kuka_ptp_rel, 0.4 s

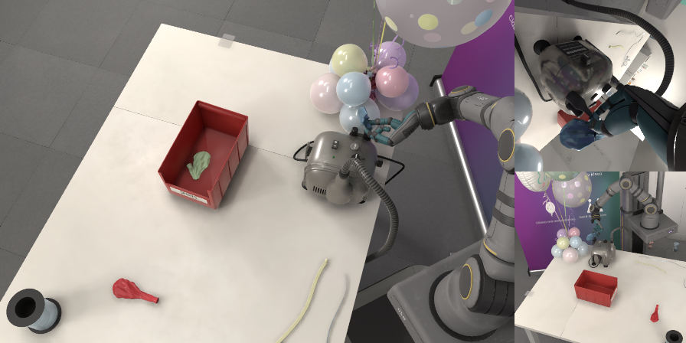R joints 125 37 6 101 -117 -78 -47, 22 -447 175, 51 -80 -33, 77 59 -25, 2, tips 13 29 104, 13 51 106, 5 38 53. Torso joints 531. Camera 516 20 1184, -17 -42 -89, -90 43 -3

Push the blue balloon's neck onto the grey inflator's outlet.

PTP_REL {A1 0.16, A2 0.14, A3 -0.17, A4 -0.17, A5 -0.14, A6 -0.26, A7 -0.09}
GRIP(0.0)
